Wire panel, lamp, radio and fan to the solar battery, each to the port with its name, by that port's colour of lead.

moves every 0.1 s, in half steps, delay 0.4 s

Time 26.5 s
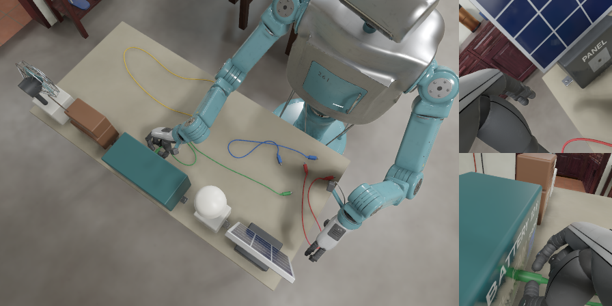C570 R441766345464584459425500566009t516529607i519562609m506545563e507745413 L576747271500600500556500583096t515512623i521394624m504394625e644740314

R551456512500476498500
R567468495498460498500m500500501e497514544
R577484480498448500500
R582492473498442498500
R580492471498442498500
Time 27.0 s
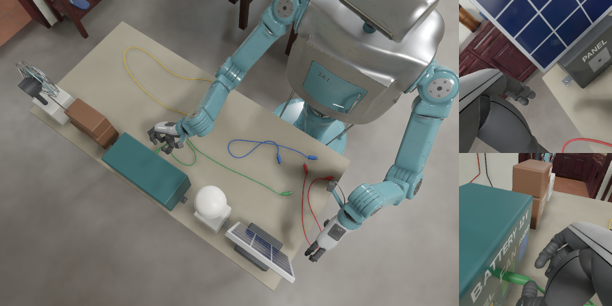C570 R447759348467584457421500562013t517527606i518566608m506543573e507746415 L576747271500600500556500583096t515512623i521394624m504394625e644740314

R580492471498442498500
R580494469498440500500e492500531
R582494469498440500500
R582498469498442498500
R580500469498442498500
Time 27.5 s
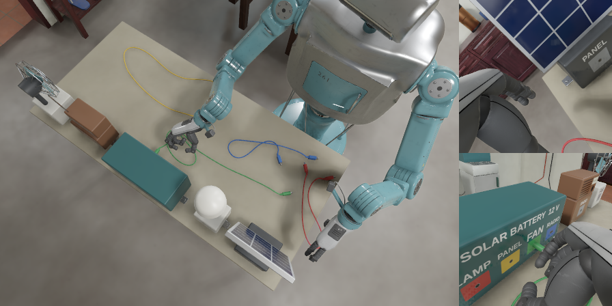C570 R468755342492583445402502518013t517527607i518567608m506543574e508750426 L576747271500600500556500583096t515512623i521394624m504394625e644740314

R578502469498440498500
R580504467498440498500
R580506465498442498500
R580510465498442500500
R580514467498442500500
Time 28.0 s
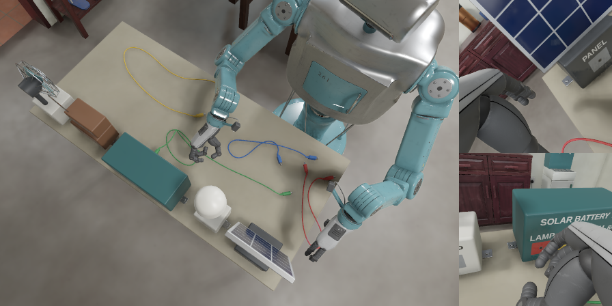C570 R493754332525583449409502459013t517527607i518567608m506543574e506749432 L576746271500600500556500583096t515512623i521394624m504394625e644740314

R582514465498442498500
R582518465498442498500
R582520465498442500500
R582522465498442500500
R585522463498440500500
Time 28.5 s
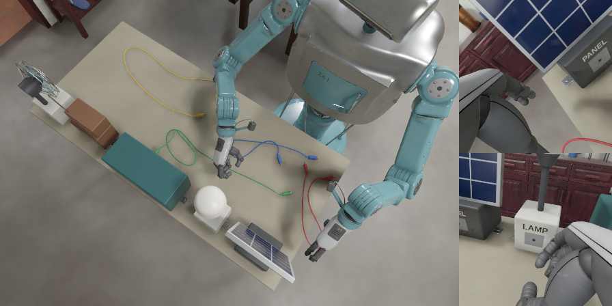C570 R516757324548582469443502418013t517527607i518567608m506543574e505747427 L576746271500600500556500583096t515512623i521394624m504394625e644740314

R583522463500442500500
R578520467500446500500
R570518472498452500500
R553514480498464502500
R536508486500476502500
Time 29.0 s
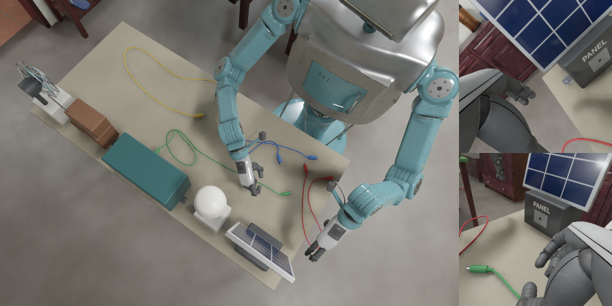C570 R539763315558581497494501400013t517527607i518567608m506543574e507744410 L576747271500600500556500583096t515512623i521394624m504394625e644740314

R519504492500488500500
hold
R500500500
hold
R500500500
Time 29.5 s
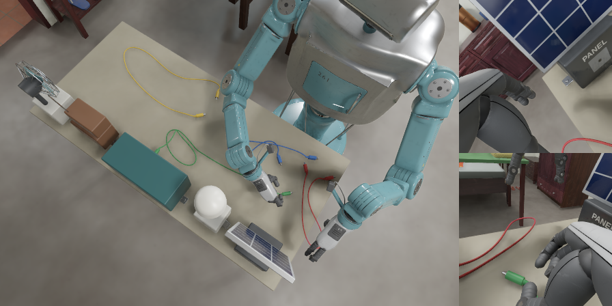C570 R552766311556582514524500403013t517527607i518567608m506543574e513740398 L576746270500600500556500583096t515512623i521394624m504394625e644740314

R508510499500504500500
R520522500500508500500
R526528501500510500500
R524530501500510500500t500503500i500498500
R518528500t500505500i500495500
R512526499500504500500
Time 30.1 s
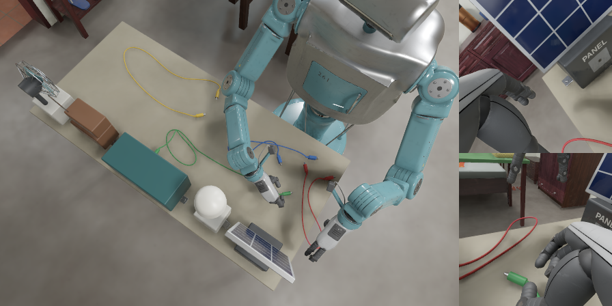C570 R553767311556582513522500402013t517527607i518567608m506543574e514740398 L576747271500600500556500583096t515512623i521394624m504394625e644740314

R506516499t500503500i500495500
R502506500t500502500i500495500
Rt500502500i500495500
Rt501502500i501495500
Rt500503500i500499500
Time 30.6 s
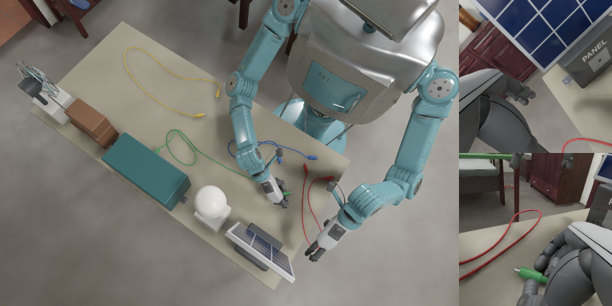C570 R558775310557582510516501401006t517531607i518562608m506543574e518745401 L576747271500600500556500583096t515512623i521394624m504394625e644740314

Rt500501499i500498499
R500484500t500505496i501494496m500500498
R500466500t501510493i502489493m500500497
R500450500t501511494i502489493m500500497
R500442500t502512495i503488494m500500497
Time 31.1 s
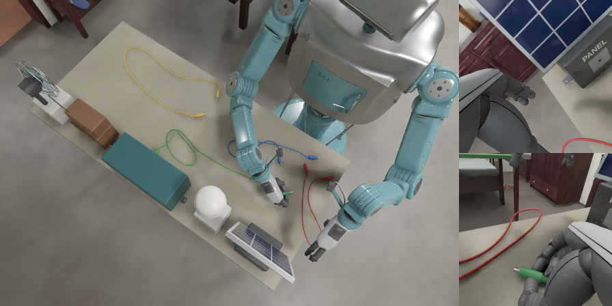C570 R558775310557582509516501401002t517533607i518558608m506543574e518745401 L576746271500600500556500583096t515512623i521394624m504394625e644740314

R500446500t501510496i502489495m500500497
R500458500t501506497i501493497m500500497
R500476500t501505498i501495497m500500497
Rm500500497
R500498500m500500497
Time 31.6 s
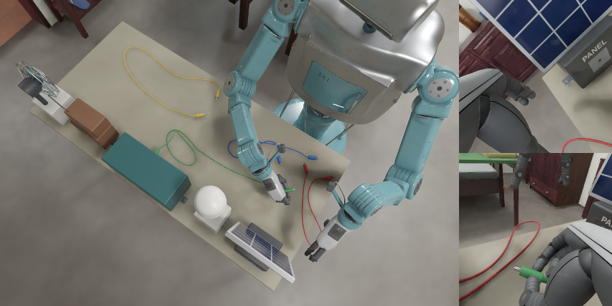C570 R558763310557582509515500401000t517534606i518556608m506543569e515742399 L576746271500600500556500583096t515512623i521394624m504394625e644740314

Rm500500497
hold
Ri501494497m500501498 B499494500
B498481500
Rt500506497m500501499 B496467500
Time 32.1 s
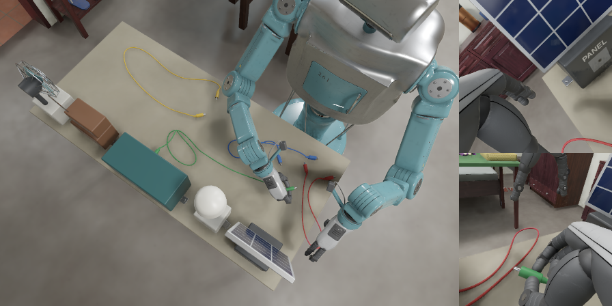C570 R558759310557582509516501401001t518534606i519556608m507544565e514741398 L576747271500600500556500583096t515512623i521394624m504394625e644740314

Ri501493496 B495456500
Rt501507497 B494448501
B494443501
B494441501
B494444501
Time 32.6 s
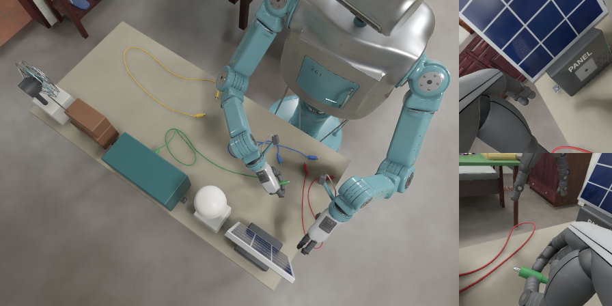C570 R550759317557582510516501401001t517534606i519556608m507545563e509741403 L568747277500600500557500583096t515512623i521394624m504394625e638740319

B494450501
B495459500
B497471500
B499484500
hold
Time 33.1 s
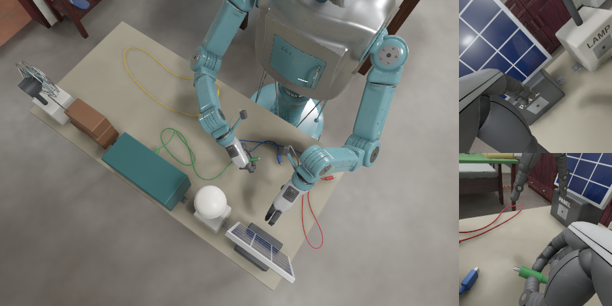C570 R526759338557581510516500401001t518534606i519556608m507545563e485741423 L544746298500600500556500583096t515512623i521394624m504394625e615740340

hold
hold
hold
hold
hold
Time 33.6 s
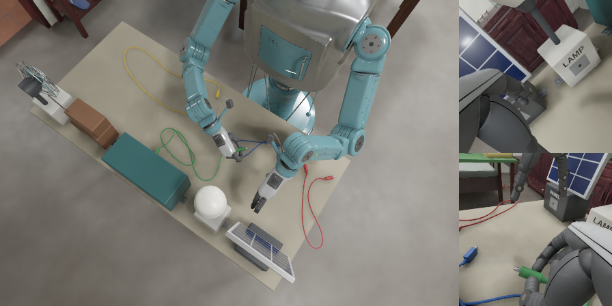C570 R518759345557581510516500401001t518534606i519556608m507545563e474741432 L536747305500600500556500583096t515512623i521394624m504394625e604740349

R483498510500508500500
R461496522500518500500
R435496537500528500500
R416494547502536500500
R403492556502544500500
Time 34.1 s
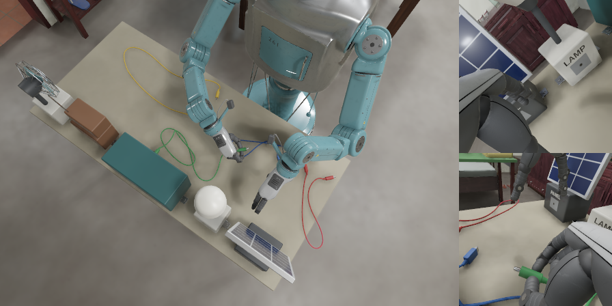C570 R517759345557582508514501401001t518534606i519556608m507545563e474741433 L536747305500600500556500583096t515512623i521394624m504394625e605740349

R397492559502548500500
R393492560500548500500t501508496i502492495
R393492560500548498500t501509495i502490494
R395494559502548498500t501510495
R397494557502546500500t501512494i502488492
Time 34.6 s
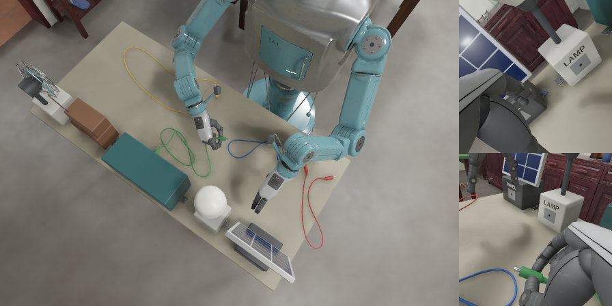C570 R497758356557582491483501401001t518534606i519556608m507545563e466745449 L536747305500600500556500583096t515512623i521394624m504394625e605740349

R399496555502546502500
R399498553502544500500t501513494i502487492
R402498549502542500500
R404498548502540502500t502512494i499488493
R408500546502540502500t503513493i501487492
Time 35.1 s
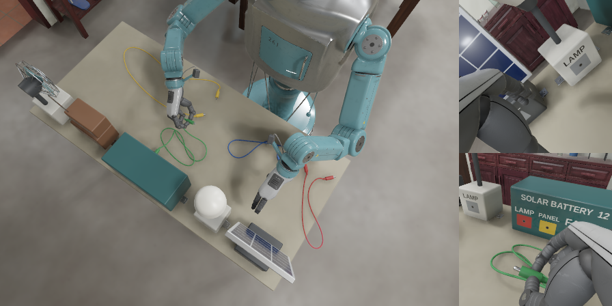C570 R469756371548582468443502418001t517534606i521556608m507545563e460744473 L536747305500600500556500583096t515512623i521394624m504394625e605740349

R413502542502538500500t503511494i501488493
R413504541502538500500t503510495i500489494
R415504539502536500500t502509496i500491495
R417506537502534502500t502508496i501492495
R420506535502534502500t501506497i501494496
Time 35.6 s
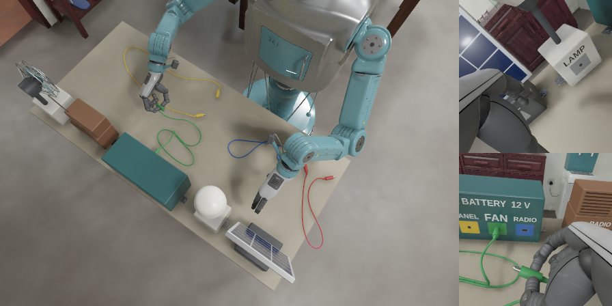C570 R443755384533582453416503446001t517534606i521556608m507545563e459741487 L536746305500600500556500583096t515512623i521394624m504394625e605740349

R422506533502532500500
R422506531502532500500
R424506530502530502500
R426508528502530502500i501493496
R428508528502530502500t501507497
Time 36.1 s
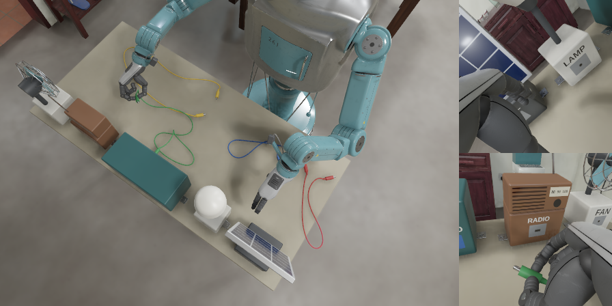C570 R420757394516583446403503475001t518534606i519556608m507545563e459740491 L536746305500600500556500583096t515512623i521394624m504394625e605740349

R428508528502528500500i501492496
R431508526502528500500i501492495
R431508526502528502500t501508496e488492483
R431508526502528502500t501509496i502491495
R429508526502526502500
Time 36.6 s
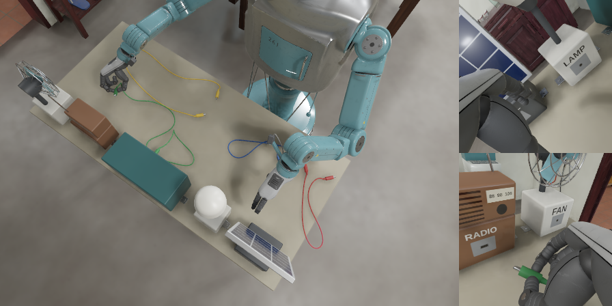C570 R399759402501584445400503503001t518534606i519556608m507545563e458740489 L536747305500600500556500583096t515512623i521394624m504394625e605740349

R429508524502526502500t501511495i502489494
R429508524502528502500t502512494i502488492
R431508522502530502500t502513494i502487492
R432512514502530502500i503488492
R438516497500528502500
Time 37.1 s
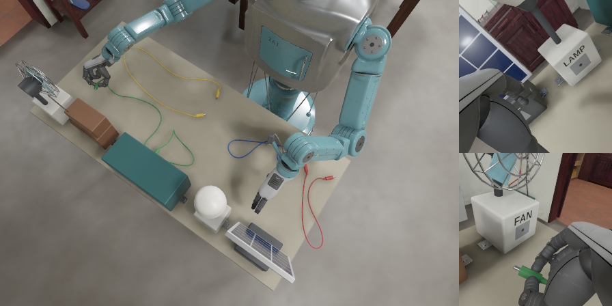C570 R378761410486584448404502530001t518534606i519556608m507545563e455738482 L536746305500600500556500583096t515512623i521394624m504394625e604740349

R446518480500526502500
R459518469502522500500
R473514469502516500500
R488508481
R497504494500502502500t501511495i502489493
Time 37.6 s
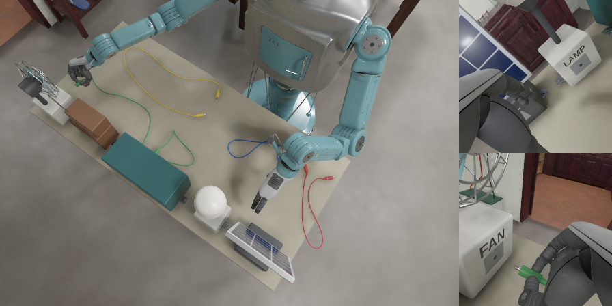C570 R361764412473584454414501551001t518534606i519556608m507545563e452735471 L536746305500600500556500583096t515512623i521394624m504394625e604740349

Rt501507497i502492495
Rt501506498i500493496
hold
hold
Rt501506497i501494496
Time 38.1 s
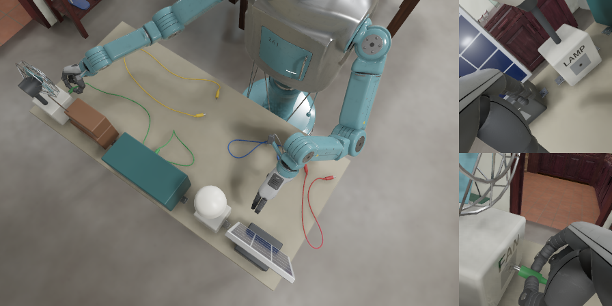C570 R356767407469585457419500559001t517534607i523555608m507545563e450730457 L536746305500600500556500583096t515512623i521394624m504394625e604740349

Rt501507497
R500500498500502500500t501508496i502493495
R501502494500504500500
R499502492500504500500i501492495
R499502494
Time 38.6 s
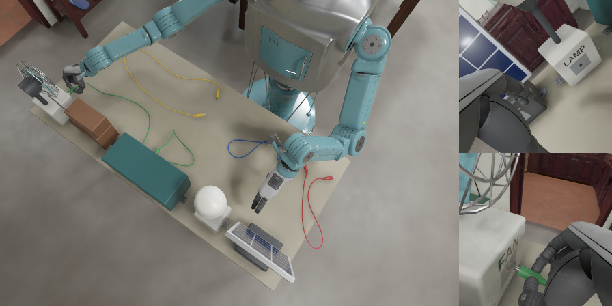C570 R356767407469585457419500559002t518534607i519556608m507545563e450731458 L536747305500600500556500583096t515512623i521394624m504394625e604740349

R496500496
R496500496500502500500
R497498494500504500500
R495496491
R495494489500504500500t501510495i502490494
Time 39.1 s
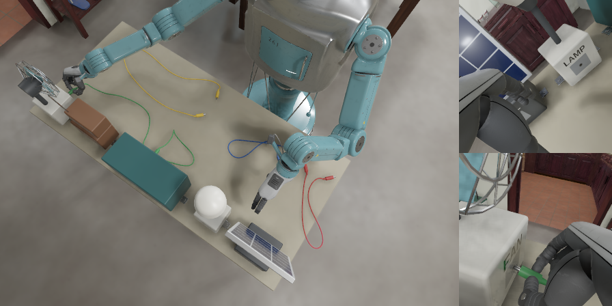C570 R356767406468585458421500561001t518534607i519556608m507545563e450730455 L536747305500600500556500583096t515512623i521394624m504394625e604740349

R493492489t502512495i502489493
R493494487500504500500t503513494i503487492
R494494485t504515493i502486491
R496496483498502502500t506516491i500484489
R494496485498502502500
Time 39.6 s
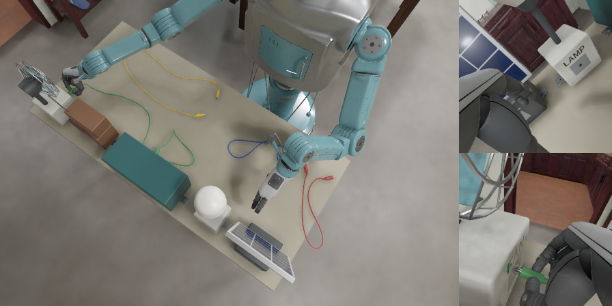C570 R355767406467585459423500564001t516534606i519556608m507545563e450728453 L536746305500600500556500583096t515512623i521394624m504394625e604740349

R492496483i504485489
R490496483500502500500
R488494481t505516491i503485490
R488494479498500502500
R500506502500500500500
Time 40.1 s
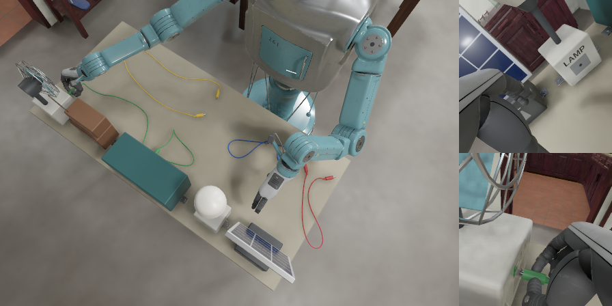C570 R354767404466585460425500566001t514534606i519556608m507545563e450725449 L536746305500600500556500583096t515512623i521394624m504394625e604740349

hold
hold
hold
hold
hold
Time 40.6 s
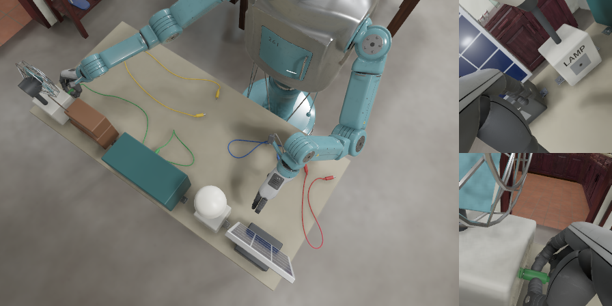C570 R354767403465585460425500566001t514535606i519556608m507545563e449724448 L536746305500600500556500583096t515512623i521394624m504394625e605740349

R504504504
R505502509
hold
hold
hold
Rt502508496i501492496
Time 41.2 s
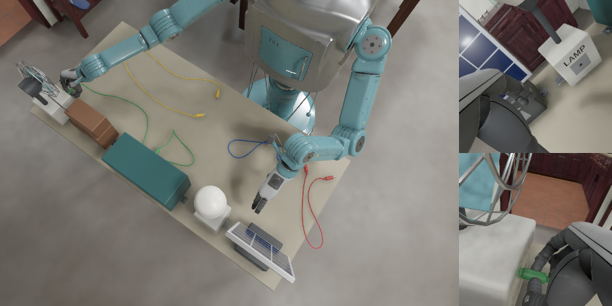C570 R354767404465585461425500566001t515535606i520556608m507545563e450725448 L536747305500600500556500583096t515512623i521394624m504394625e605740349

R502502504t499500500i500499500
R501502506t500499500i500501500
Rt500498500i500502500
Rt500498499i500502499
Rt499497499i499503499
Rt500495500i499506500m500499504
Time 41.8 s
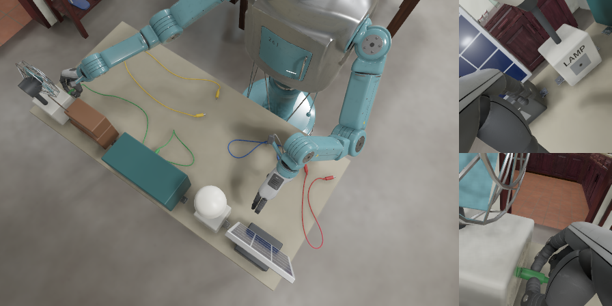C570 R354767404466585461425500566002t515534607i520557609m507545563e450725449 L536746305500600500556500583096t515512623i521394624m504394625e604740349

Rt501495501i499505500m500499506
R502498502t502499500i499503500m500500506
R507484509t501502500m500500506
R512468519t501503500m500500506
R518452538
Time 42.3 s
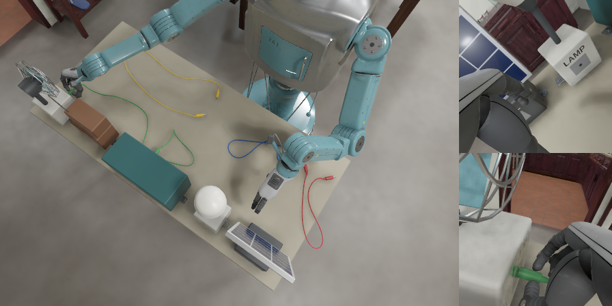C570 R354767405466585461425500566011t516528607i519563608m507544566e450726450 L536747305500600500556500583096t515512623i521394624m504394625e604740349

R520446559500498500500
R514446586498494500500
R510452606498492502500
R509454616498492502500
R507454618498492502500e506494611
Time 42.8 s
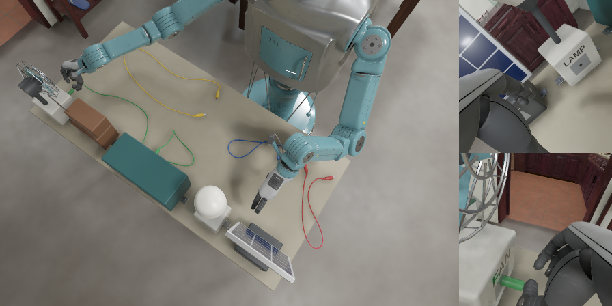C570 R357760411465585461425500566009t517530607i518564608m507544574e450730456 L536747305500600500556500583096t515512623i521394624m504394625e604740349

R507454616498492502500
R507454614498494502500
R506458605498494502500
R506464593498494500500
R504474571498496500500
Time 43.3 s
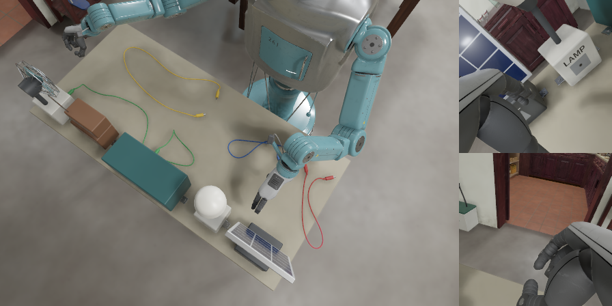C570 R361746442467584456420500560009t517530607i518564608m507544574e452732489 L536746305500600500556500583096t515512623i521394624m504394625e605740349

R501480548500498500500
R499490524
hold
R500502500500500500500
hold
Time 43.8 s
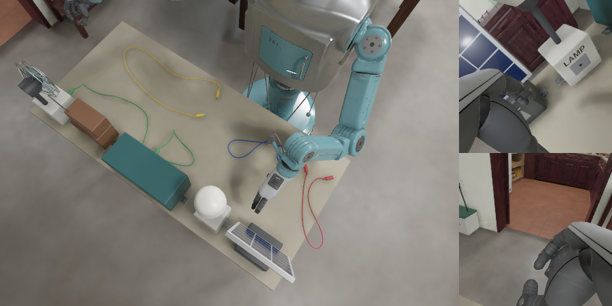C570 R362737464468582453418500557009t517530607i518564608m507544574e456731503 L536747305500600500556500583096t515512623i521394624m504394625e605740349

B499501500
B494507500
B484519500
B475530501
B470535502
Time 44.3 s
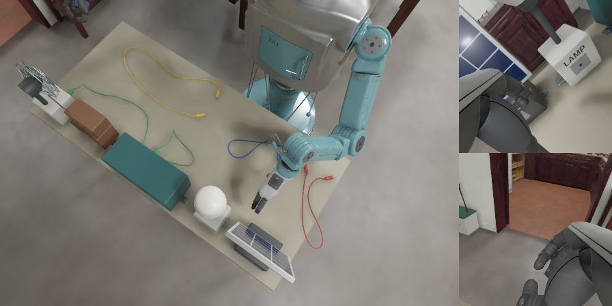C570 R362737465468583453418500557009t517530607i518564608m507544574e457731504 L536747305500600500556500583096t515512623i521394624m504394625e605740349

B472533502
B478525501
B488513500
hold
hold
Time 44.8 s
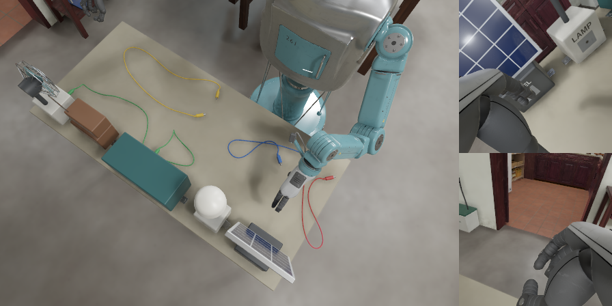C570 R382736466468582453417500556009t517530607i518564608m507544574e476731505 L557746307500600500556500583096t515512623i521394624m504394625e625740351

hold
hold
hold
hold
hold
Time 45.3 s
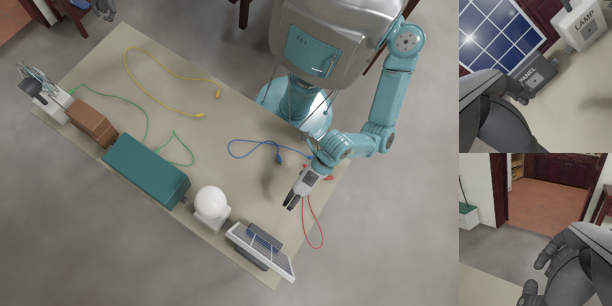C570 R386737467468583453417500556009t517530607i518564608m507544574e480731506 L561747308500600500556500583096t515512623i521394624m504394625e629740352

Rt501497505i499505507
Rt501485515i497519516
Rt500472517i497533516
Rt499466511i499532508
Rt499474503
Rt498486499i501509498
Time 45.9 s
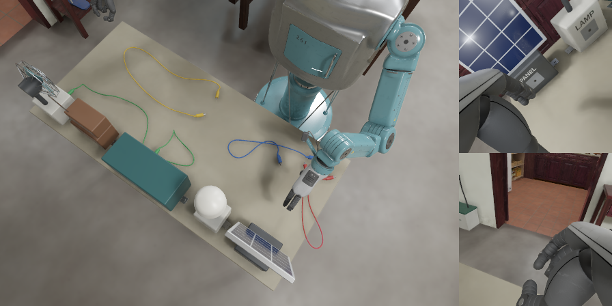C570 R386737467468582453417500556017t518526613i516571617m507544574e480731506 L561746308500600500556500583096t515512623i521394624m504394625e629740352

Rt498493498
hold
Rt499503501i500498501
R513502493500496500500t499510501i499493501
R530504481498490500500t500516501i500488501
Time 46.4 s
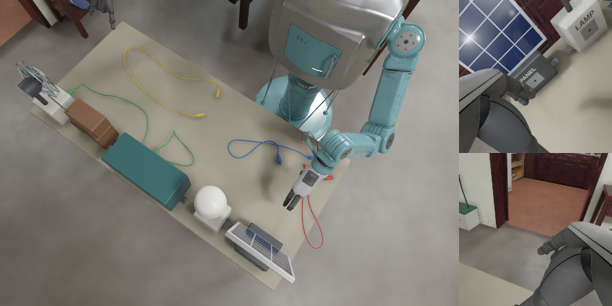C570 R386737467468582453417500556068t517491624i515604624m507544574e480731506 L561747308500600500556500583096t515512623i521394624m504394625e629740352

R554508466498484502500t500512500i500488500
R576514452498476502500t500510500i500489500
R591516444496470502500t500511500i500488500
R599516439494468501500t500514500i500488500e549536514
R602516437494468501500t500512500i500488500
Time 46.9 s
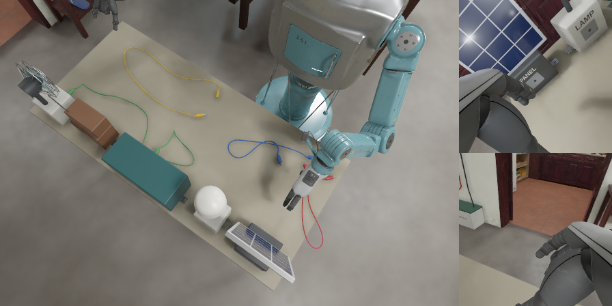C570 R391737464470582451415500552053t515501625i515594626m507544574e482732506 L561746308500600500556500583096t515512623i521394624m504394625e629740352

R604516433496466500500t500510500i500488500
R606518431496464500500t500508500i500489500
R606518433494464499500t500508500i500495500
R604516433494466499500t500503500i500496500
R604516431494466499500t500500499e532516506
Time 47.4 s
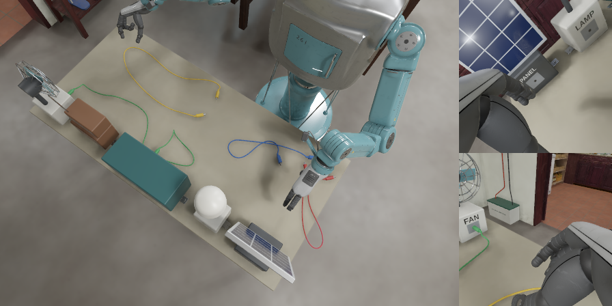C570 R416741448483579442404500528027t515518625i515576625m507544574e494743509 L561746308500600500556500583096t515512623i521394624m504394625e629739352

R604518431494466497500t500507498i501490498m500500499
R604518433494466497500t500501500i500499500m500500501
R604516433494466497500t500506499i500494498m500500499
R604516433494464499500t500499501i499504501m500500501
R604516431494464499500
